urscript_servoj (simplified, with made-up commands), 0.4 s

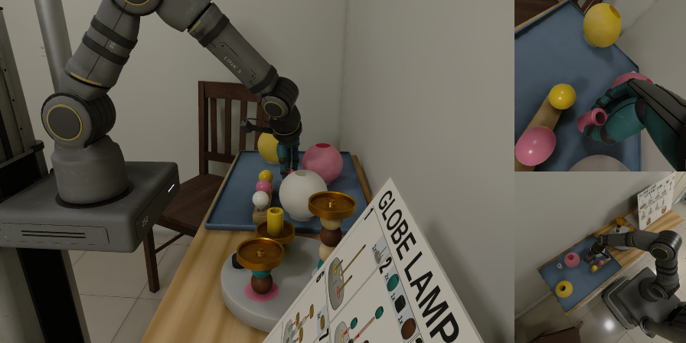R joints -1 26 14 111 40 34 -94, 445 171 66, -3 -10 -99, 27 96 -10, 20, tips 13 22 104, 19 55 106, 4 55 105. Torso joints 506. Base. Camera 479 -659 410, -12 92 -38, 99 12 -3
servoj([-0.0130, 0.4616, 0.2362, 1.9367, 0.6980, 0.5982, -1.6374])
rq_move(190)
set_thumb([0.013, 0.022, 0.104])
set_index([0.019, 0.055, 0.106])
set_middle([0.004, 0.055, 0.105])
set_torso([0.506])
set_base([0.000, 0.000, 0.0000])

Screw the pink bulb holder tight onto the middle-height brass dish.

servoj([0.0593, 0.2384, 0.1755, 1.9456, 0.6341, 0.8264, -1.5620])
rq_move(238)
set_thumb([0.016, 0.044, 0.097])
set_index([0.017, 0.039, 0.101])
set_middle([0.004, 0.048, 0.103])
set_base([0.000, 0.000, 0.0001])
